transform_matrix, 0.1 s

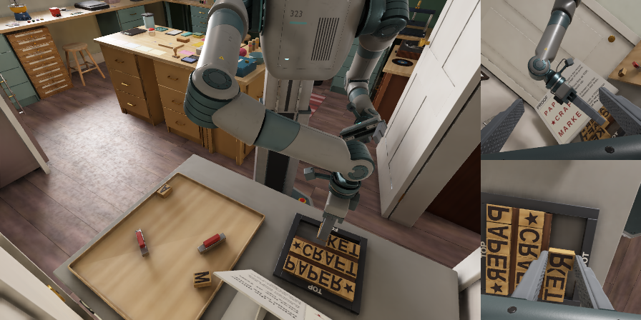R 553 33 908, 0 0 -100, -90 44 0, 44. L 360 129 1059, 83 -54 15, -32 -67 -67, 128. Base. Camera 968 -223 1530, -75 1 -66, 0 100 2
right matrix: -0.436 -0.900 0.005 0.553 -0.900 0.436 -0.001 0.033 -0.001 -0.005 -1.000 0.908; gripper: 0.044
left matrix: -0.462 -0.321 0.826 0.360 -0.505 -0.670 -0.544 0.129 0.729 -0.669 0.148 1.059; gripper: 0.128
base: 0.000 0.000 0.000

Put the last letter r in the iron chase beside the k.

right matrix: -0.428 -0.904 -0.005 0.553 -0.904 0.428 -0.004 0.032 0.006 0.002 -1.000 0.897; gripper: 0.034
left matrix: -0.462 -0.322 0.826 0.360 -0.506 -0.670 -0.544 0.129 0.729 -0.669 0.147 1.059
